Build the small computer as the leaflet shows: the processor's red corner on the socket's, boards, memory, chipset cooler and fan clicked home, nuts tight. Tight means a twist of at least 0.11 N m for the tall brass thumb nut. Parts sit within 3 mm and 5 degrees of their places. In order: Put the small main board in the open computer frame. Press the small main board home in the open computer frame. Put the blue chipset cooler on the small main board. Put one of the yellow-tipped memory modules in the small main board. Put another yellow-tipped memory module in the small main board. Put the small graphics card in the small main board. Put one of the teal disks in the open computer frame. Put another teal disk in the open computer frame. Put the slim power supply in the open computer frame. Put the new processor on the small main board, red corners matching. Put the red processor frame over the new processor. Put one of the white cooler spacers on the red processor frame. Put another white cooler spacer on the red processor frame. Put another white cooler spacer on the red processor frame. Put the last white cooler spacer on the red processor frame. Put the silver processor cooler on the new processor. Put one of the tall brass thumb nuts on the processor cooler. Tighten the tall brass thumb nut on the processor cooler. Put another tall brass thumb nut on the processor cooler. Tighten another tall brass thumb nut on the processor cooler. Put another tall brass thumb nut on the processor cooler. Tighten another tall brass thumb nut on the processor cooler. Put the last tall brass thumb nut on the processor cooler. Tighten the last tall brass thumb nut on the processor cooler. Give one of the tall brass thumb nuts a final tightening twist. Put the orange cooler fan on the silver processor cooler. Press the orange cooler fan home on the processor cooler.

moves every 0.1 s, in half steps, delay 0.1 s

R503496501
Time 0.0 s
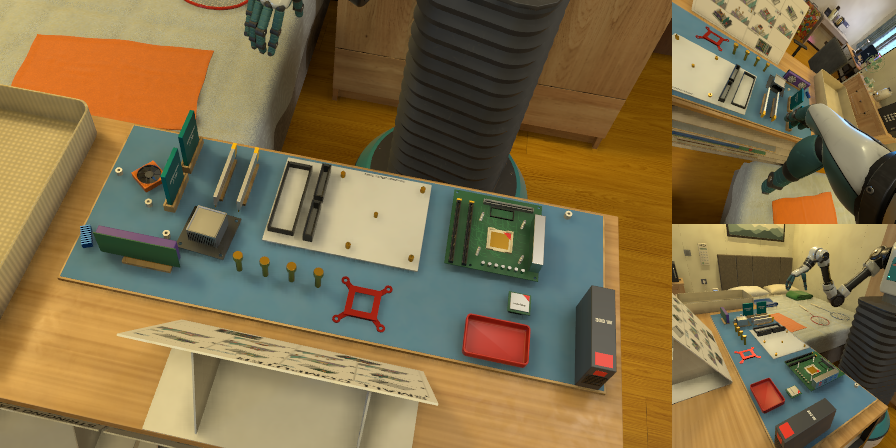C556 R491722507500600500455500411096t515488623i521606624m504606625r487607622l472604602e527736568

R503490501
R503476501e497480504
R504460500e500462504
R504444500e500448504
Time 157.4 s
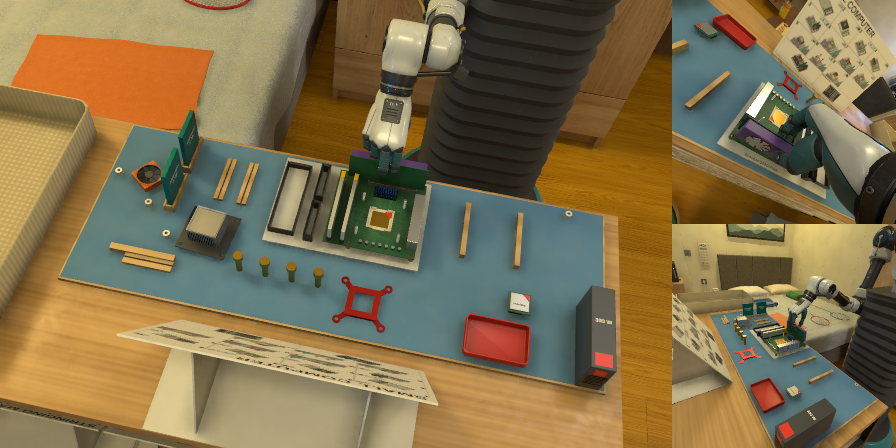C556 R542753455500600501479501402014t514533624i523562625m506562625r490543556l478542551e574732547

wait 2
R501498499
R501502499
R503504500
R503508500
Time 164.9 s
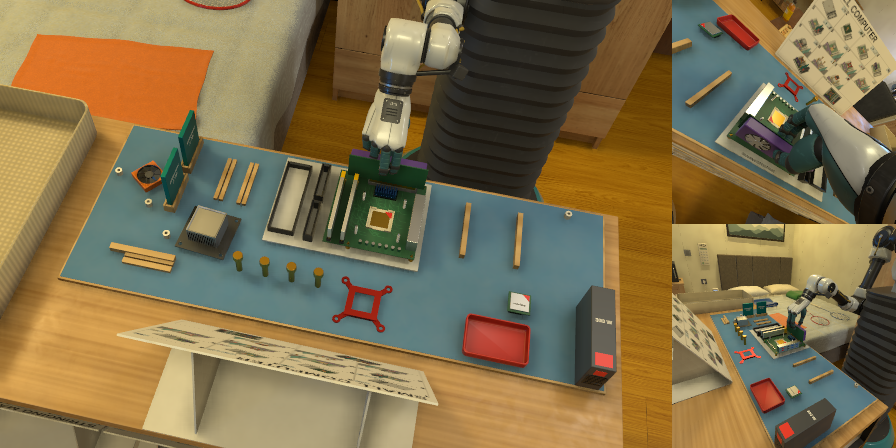C556 R541752455498600502482501402014t516533624i523562625m507561625r490543556l478542551e573732546

R501492501
R501488501
hold
hold
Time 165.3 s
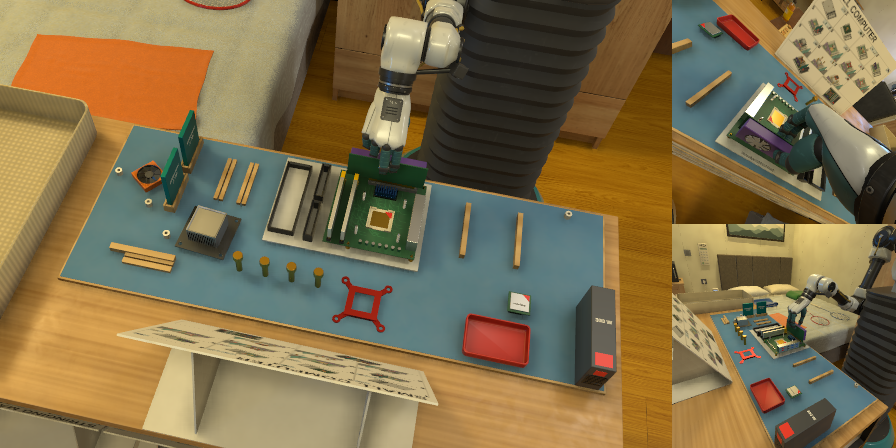C556 R541751455498600502482502402014t515533624i523562625m506562625r490543556l478542551e572732545

hold
hold
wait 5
R504498499499502501500
R506500497
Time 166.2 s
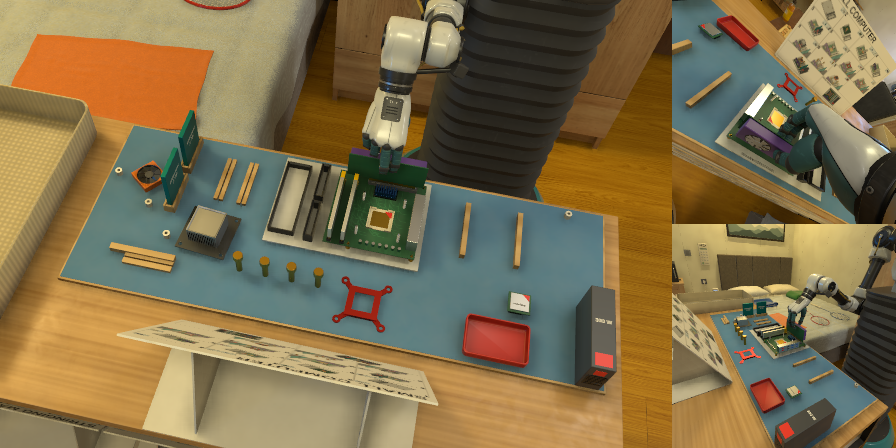C556 R541751455498600502482501402014t515533624i523562625m506562625r490543556l478542551e573732545

R507504499
R504506502
R503508503
R503496500
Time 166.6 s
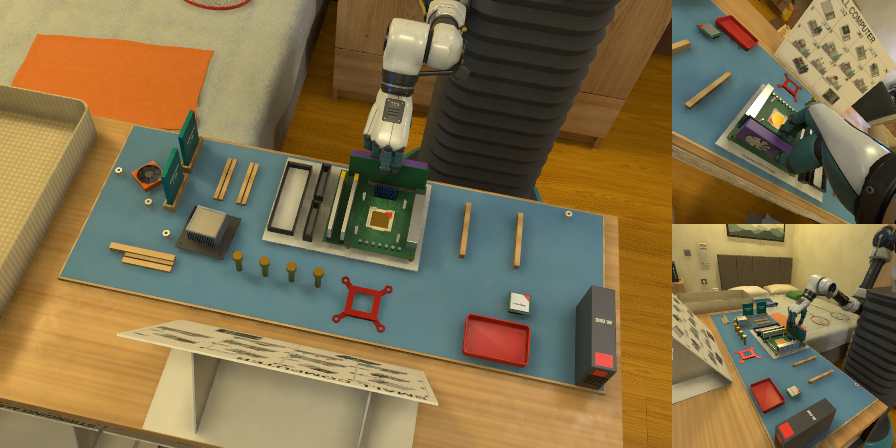C556 R542752454498600501481500402014t515533624i523562625m506561625r490543556l478542551e574732546

hold
R501496499
hold
hold
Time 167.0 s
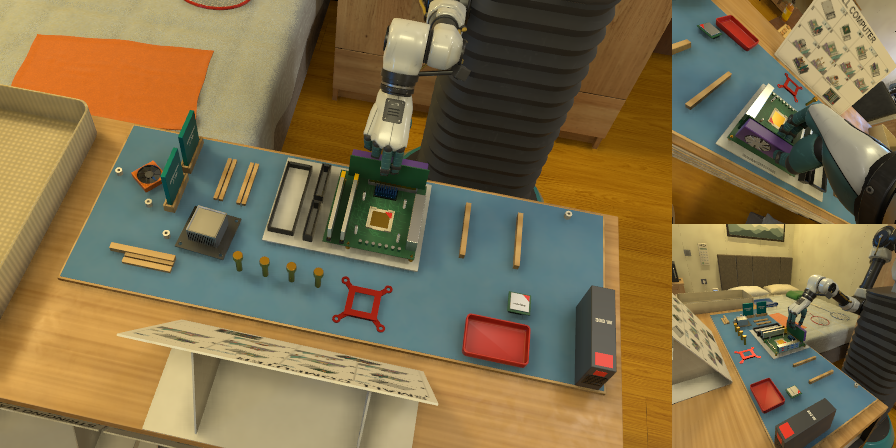C556 R542752454498600501481501402014t515533624i523562625m506562625r490543556l478542551e574732545

hold
hold
R503500500
R503504500
R503508500
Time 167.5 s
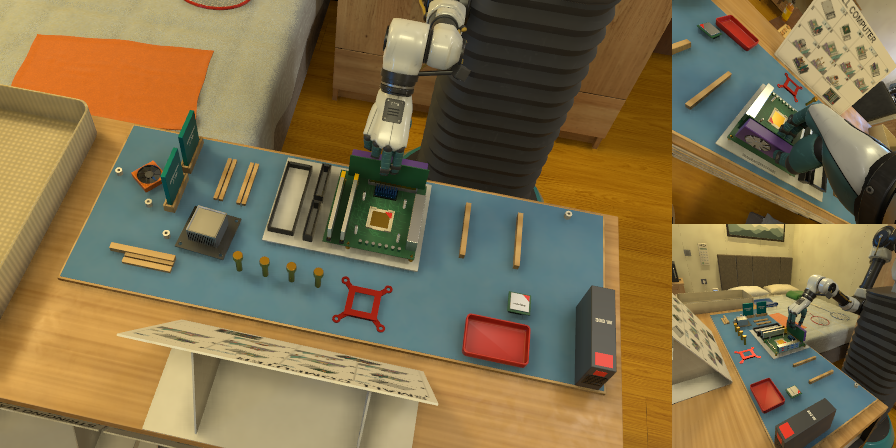C556 R542752454498600501481501402014t515533624i523562625m506562625r490543556l478542551e574732546

R503508500
R503496500
R501494499
hold
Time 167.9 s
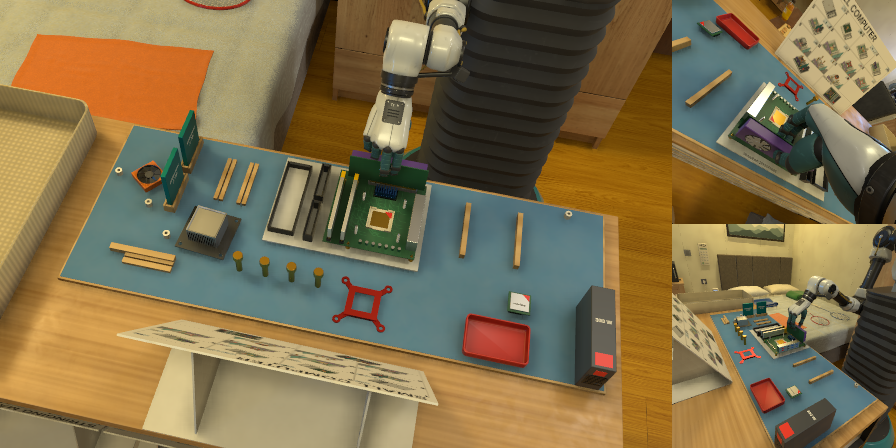C556 R542753455498600501481501402014t515532624i523562625m506561625r490543556l478542551e574732546

hold
hold
hold
R501490499
R501484499
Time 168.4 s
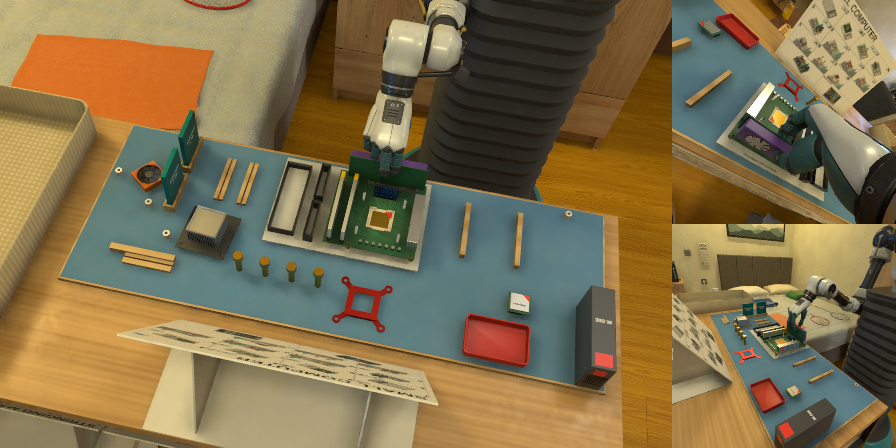C556 R542752455498600501481501402014t515532624i523562625m506561625r490543556l478542551e574732546

R501484499
R503490500
hold
hold
hold
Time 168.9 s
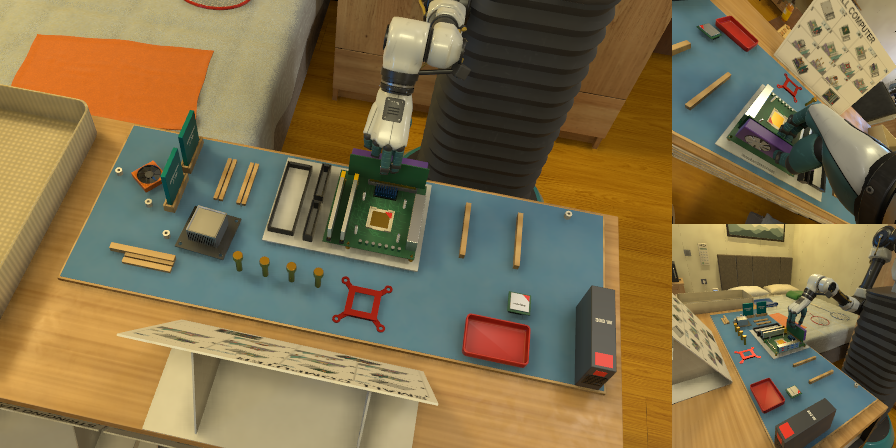C556 R542751454498600501481501402014t515532624i523562625m506561625r490543556l478542551e574732545

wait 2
R503498500500502500500
R501500501
R500502500500502500500
R500504500
R501506501t502517494i499495498
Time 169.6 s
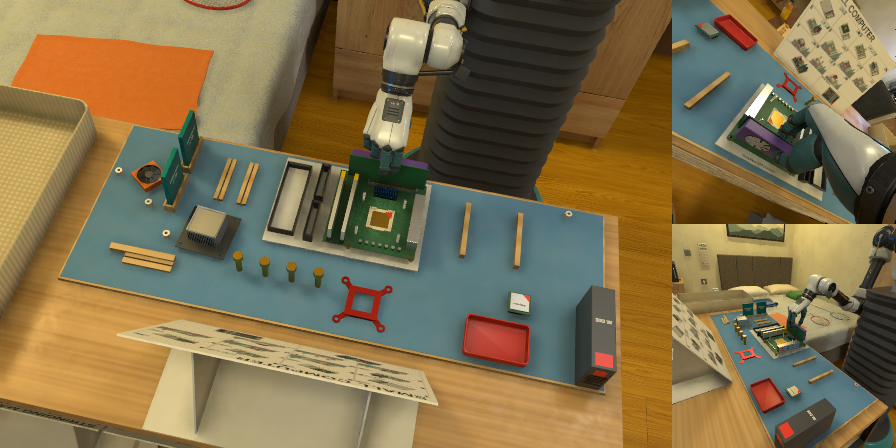C556 R541752454498600501480501402014t515532624i523562625m506561625r490543556l478542551e574732545

R503508500
R503508500
R501494499
hold
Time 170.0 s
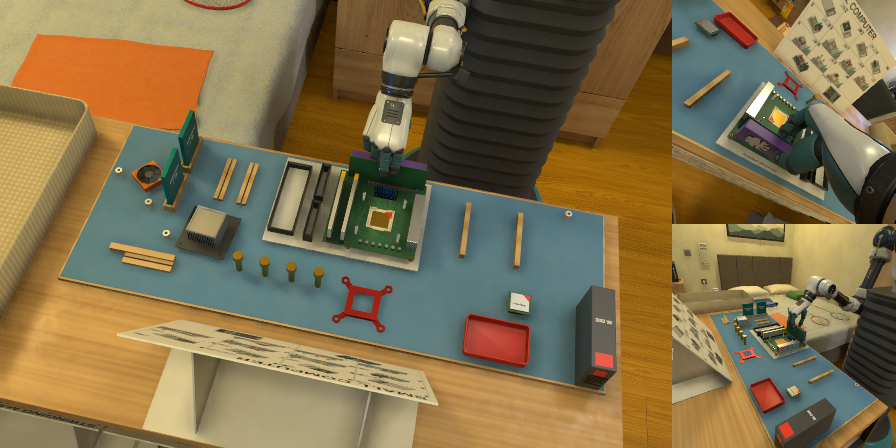C556 R542753455498600501480501402014t515532624i523562625m506561625r490543556l478542551e574732546

hold
hold
hold
hold
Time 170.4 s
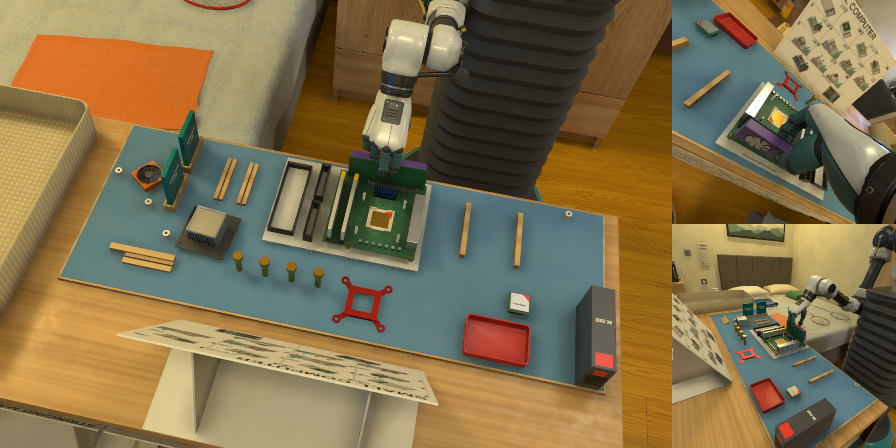C556 R541752454498600501480501402014t515533624i523562625m506561625r490543556l478542551e574732546

R503498497
R503502497
R503508497
R501510499
R501494499
hold
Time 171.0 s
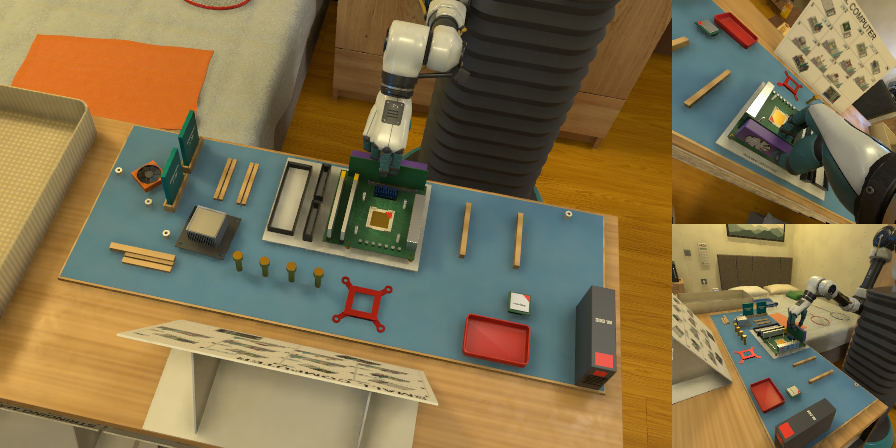C556 R542753455498600501480500402014t515532624i523561625m506561625r490543556l478542551e574732546

hold
R501498499
hold
hold
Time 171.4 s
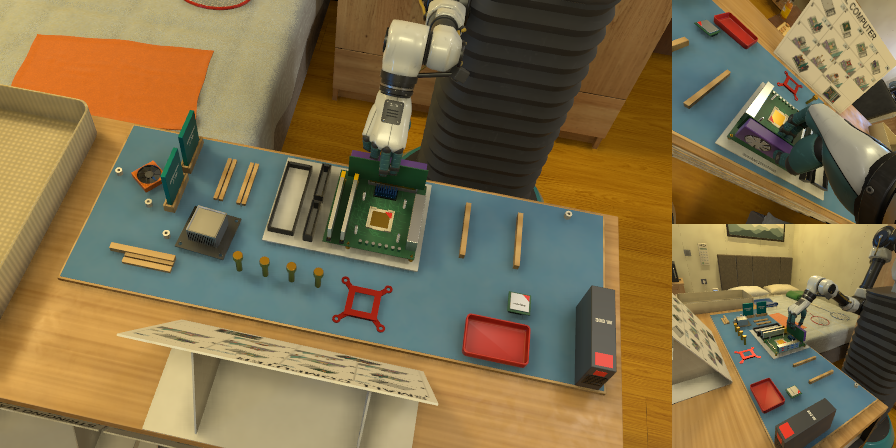C556 R541753455498600501480501402014t515532624i523562625m506561625r490543556l478542551e574732546

R503490497
R503484497
R501484499i500495499m499491496
hold
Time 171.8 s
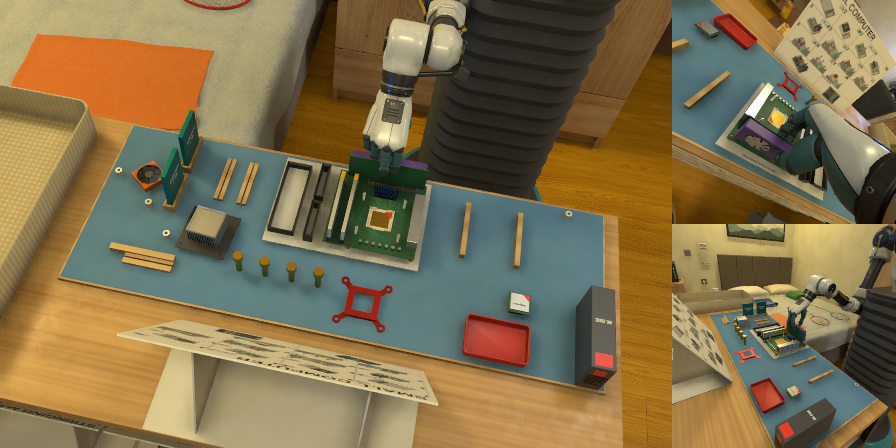C556 R541751454498600501480501402014t515533624i523562625m506562625r490543556l478542551e574732545

hold
hold
hold
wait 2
R503498503499498501500
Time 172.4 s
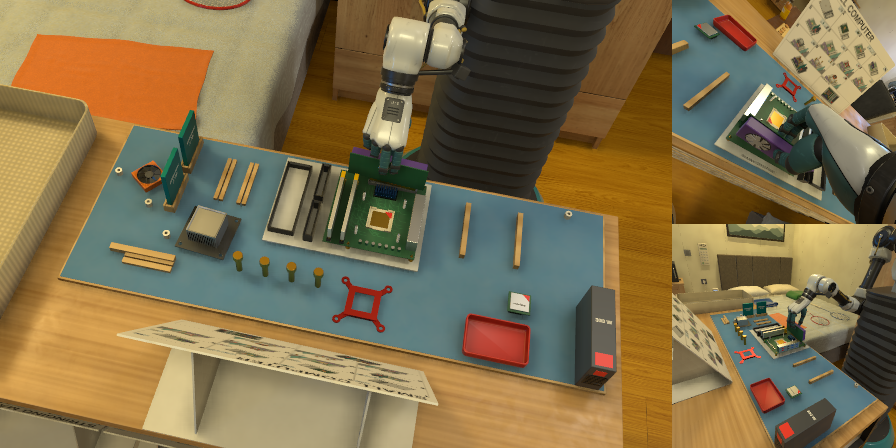C556 R541751454498600501480501402014t516533624i523563625m506562625r490543556l478542551e574732545

R504500504497494503500
R503502506497492503500
R504504504
R503506503
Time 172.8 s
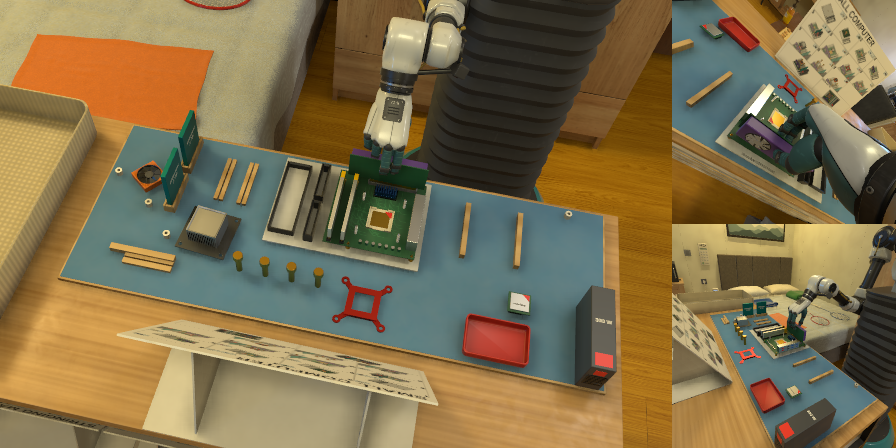C556 R542752455497600499484499401014t516533624i524563625m506562625r490543556l478542551e573733547

R503508500
R503496500
R501490499
Rt500516495i499493498
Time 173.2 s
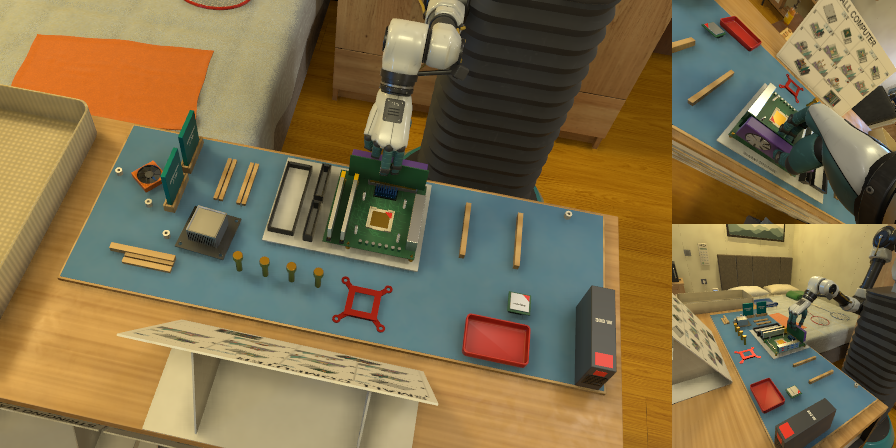C556 R542752455497600500484499401014t516533624i524563625m506561625r490543556l478542551e574733547

hold
hold
hold
hold
R501496501
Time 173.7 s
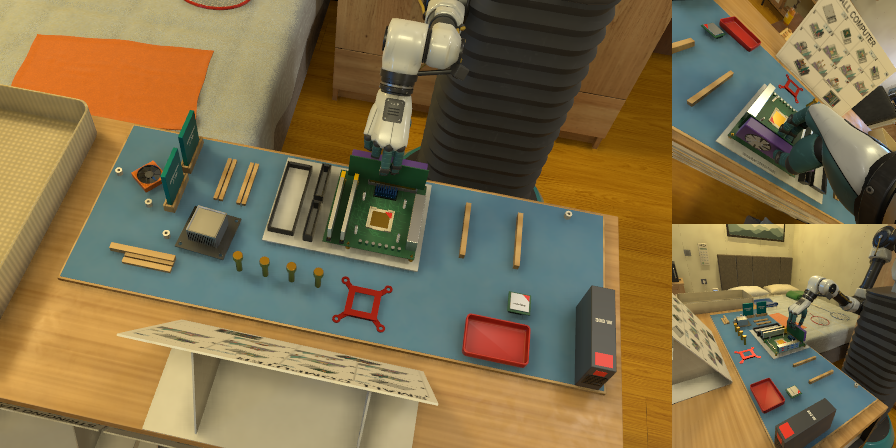C556 R542752455497600500484499401014t515533624i523562625m506561625r490543556l478542551e574733547

R501498501
R501502501
R501504501
R501506501
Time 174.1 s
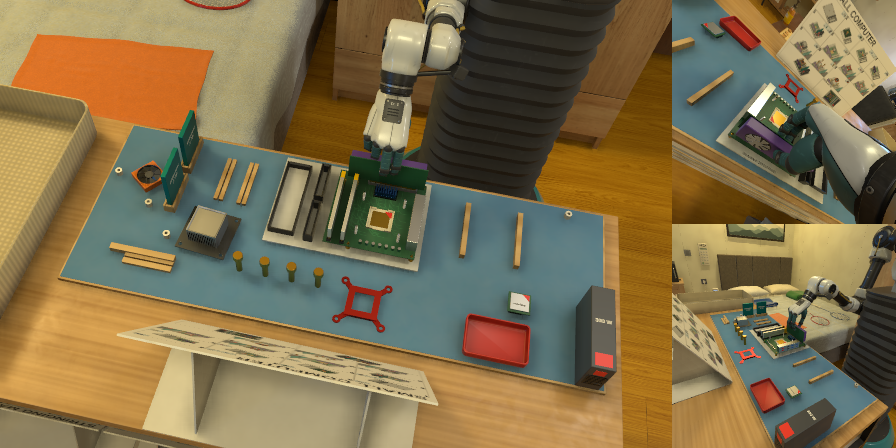C556 R541753455497600499484499401014t515533624i523562625m506561625r490543556l478542551e573733547

R503508500
R503496500
hold
hold
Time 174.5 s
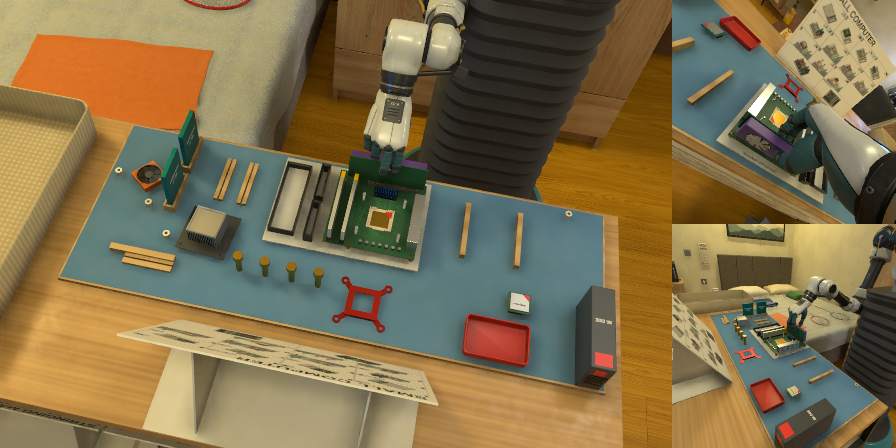C556 R542753455497600500484499401014t515533624i523562625m506561625r490543556l478542551e573733547

hold
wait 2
R503490500
R501482501
hold
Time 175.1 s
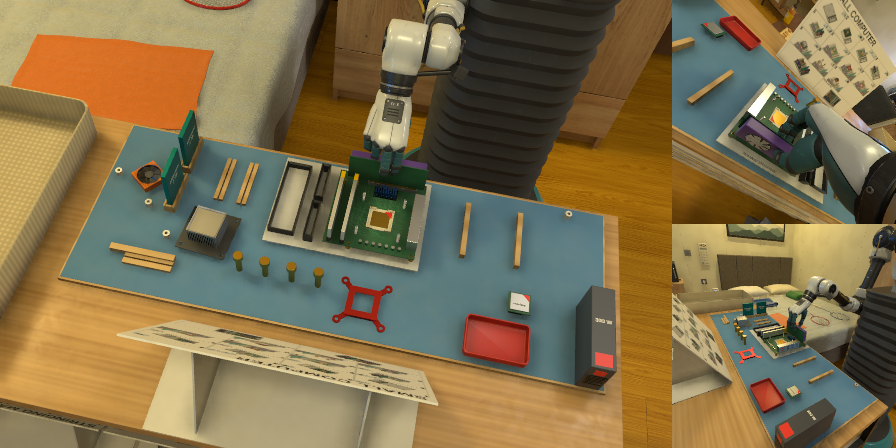C556 R542752455497600500484499401014t515533624i523562625m506561625r490543556l478542551e573733547

hold
R503494500
hold
hold
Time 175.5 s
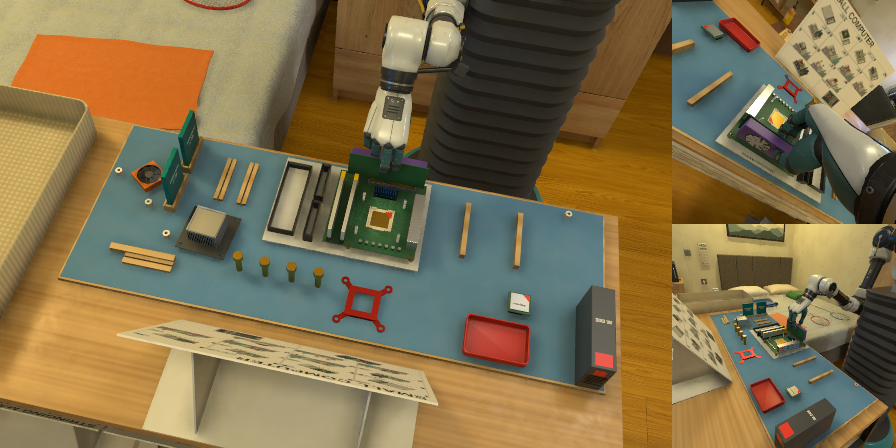C556 R541751455497600500484499401014t515533624i523562625m506561625r490543556l478542551e573732547

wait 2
R503496500
R503498497500502497500
R503502497
R501506499
R503508500
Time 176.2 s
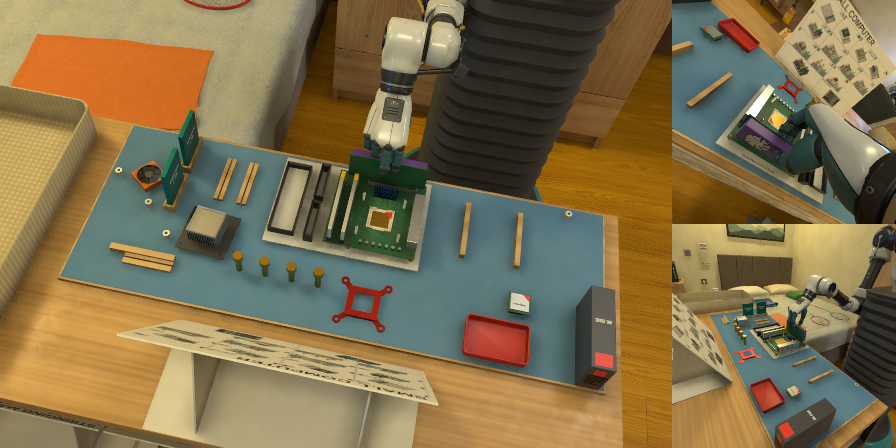C556 R542752454498600500483499401014t515533624i523562625m506561625r490543556l478542551e573732547

R503506500
R503496500
hold
R501494499
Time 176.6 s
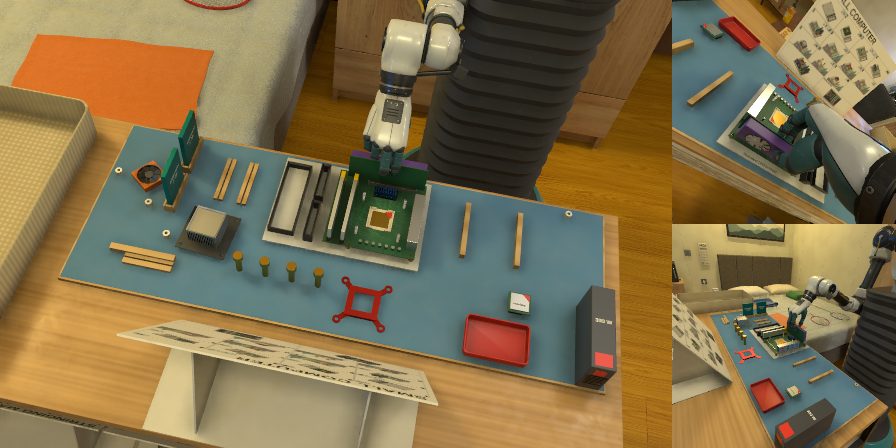C556 R542752455498600500483499401014t515532624i523562625m506561625r490543556l478542551e573732547

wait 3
Rt500518494
Rt501526489i498489496m500487493
Rt501527489
R503500500t502528489i498488496m499486493
R503504500
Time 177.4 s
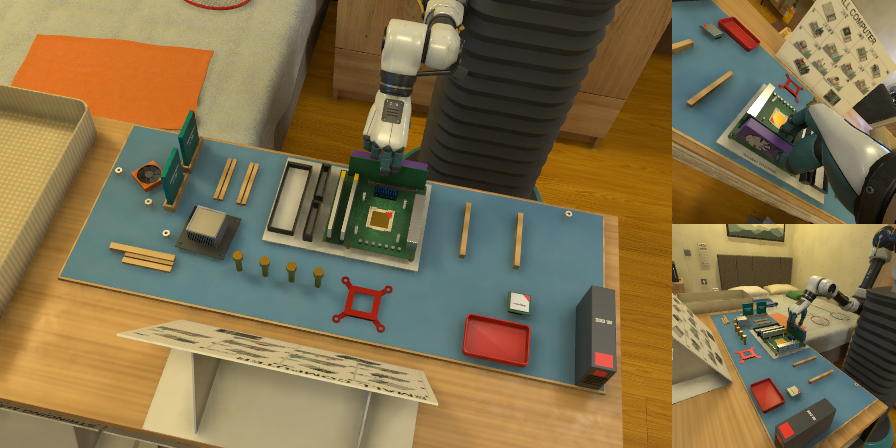C556 R542752455498600500483499401013t515533624i523562625m506561625r490543556l478542551e573732547

R503508500
R501508499m500486493
R501510499
hold
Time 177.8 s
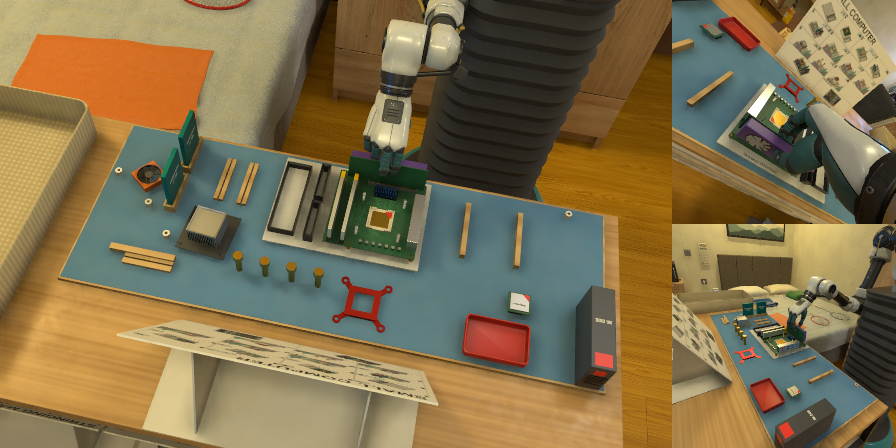C556 R542753455498600499483499401013t515533624i522561625m506561625r490543556l478542551e573733547

hold
R501498499
hold
hold
hold
